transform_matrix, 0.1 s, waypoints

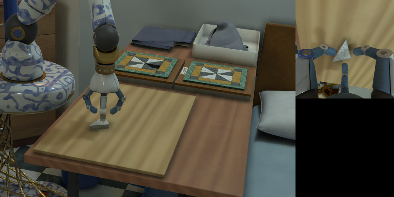R 420 -180 45, 0 1 -100, 97 -25 -1, 47, tips 0 -31 132, 27 15 133, -27 16 133. Base. Camera 831 -1498 723, -19 90 -40, 97 24 7
matrix: 0.247 0.969 -0.003 0.420 0.969 -0.247 0.015 -0.180 0.014 -0.007 -1.000 0.045; gripper: 0.047; thumb: 0.000 -0.031 0.132; index: 0.027 0.015 0.133; middle: -0.027 0.016 0.133
base: 0.000 0.000 0.000

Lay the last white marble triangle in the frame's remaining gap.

matrix: 0.246 0.969 0.001 0.421 0.969 -0.246 0.006 -0.192 0.006 -0.001 -1.000 0.039; gripper: 0.046
